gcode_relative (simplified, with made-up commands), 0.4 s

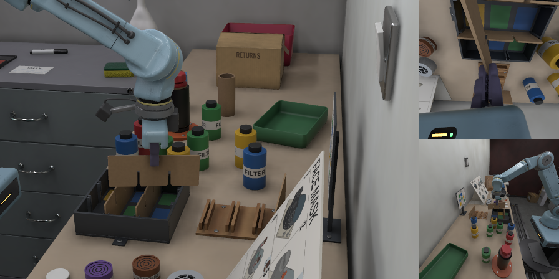R 581 -8 140, -5 0 -100, -27 96 1, 2. Camera 864 -1003 643, -16 90 -41, 99 17 -1

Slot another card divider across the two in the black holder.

G91 G1 X-41.1 Y-5.4 Z0.0 A-0.4 B0.5 C-13.8 S0.0
